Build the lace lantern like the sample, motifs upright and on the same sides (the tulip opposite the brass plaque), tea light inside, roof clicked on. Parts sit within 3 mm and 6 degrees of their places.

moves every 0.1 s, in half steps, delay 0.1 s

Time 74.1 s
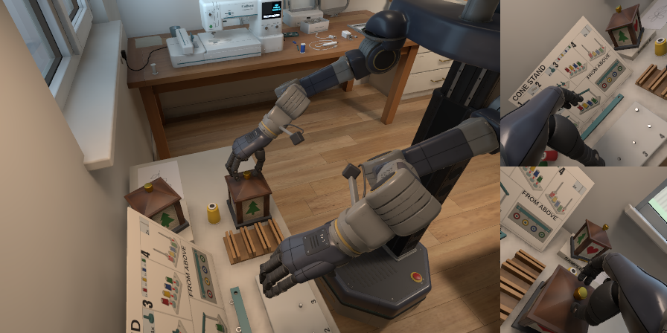C541 R493640400489599496406488469037t515520624i524572625m506573626r490540563l478539557e533623482 L518625316500600500600500503096t515512623i521394624m504394625r488393622l472396602e575614370

R515428518e483462500
R527434538r500500502l500500502e490474516
R541452562l500500501e499494536
R551468576e507508550
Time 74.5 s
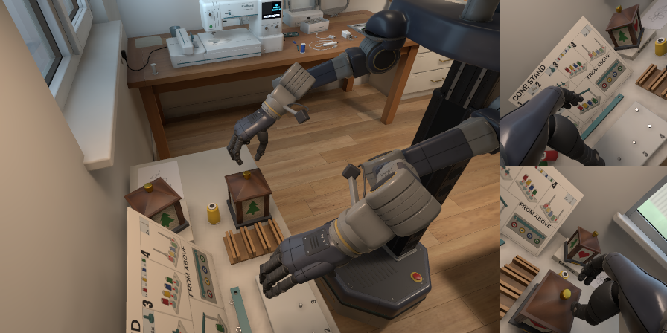C541 R496626404489599496406488469036t515521624i524572625m506573626r490540566l479539559e530616483 L518625316500600500600500503096t515512623i521394624m504394625r488393622l472396602e575613370

R552478579e513512552
R546482570
R534488551
R523494530
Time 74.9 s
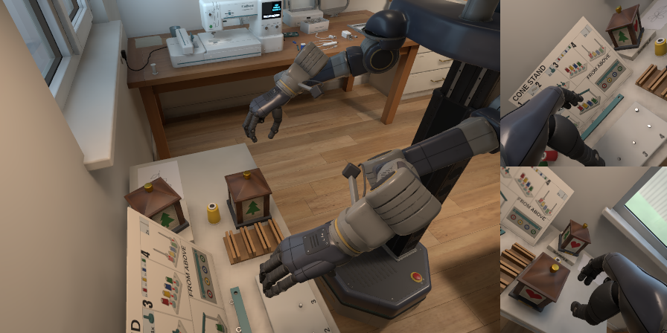C541 R507620420488599495406487469036t515521624i524572625m506573626r490540566l479539559e533618494 L518624316500600500600500503096t515512623i521394624m504394625r488393622l472396602e575613370

R510496512
hold
hold
hold
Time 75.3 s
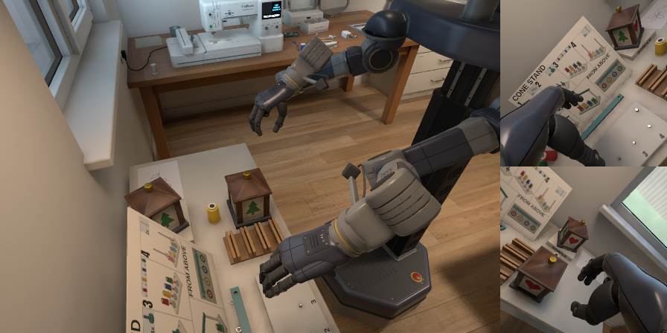C541 R509619424489599496406488469036t515521624i524572625m506573626r490540566l479539559e534619496 L518625316500600500600500503096t515512623i521394624m504394625r488393622l472396602e575613370

hold
hold
hold
hold
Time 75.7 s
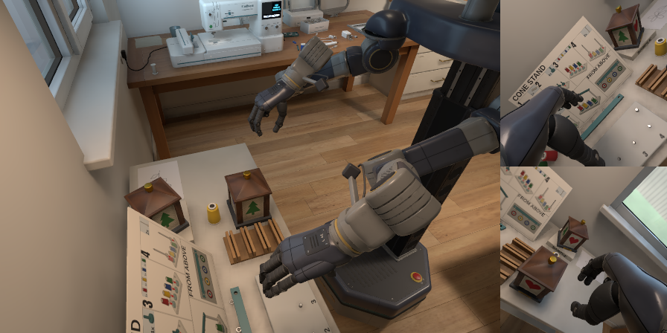C541 R509619424489599496406488469036t515521624i524572625m506573626r490540566l479539559e534619496 L518625316500600500600500503096t515512623i521394624m504394625r488393622l472396602e575613370

hold
hold
hold
hold
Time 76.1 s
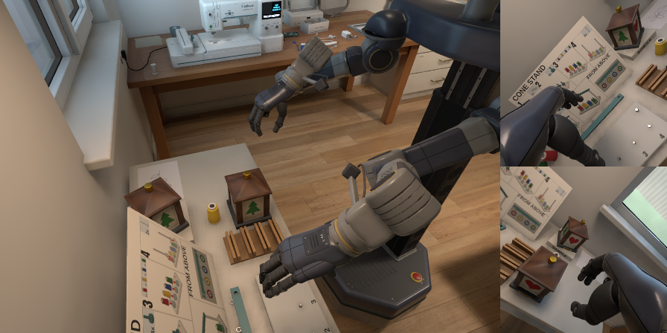C541 R509619424489599496406488469036t515521624i524572625m506573626r490540566l479539559e534619496 L518625316500600500600500503096t515512623i521394624m504394625r488393622l472396602e575613370

done
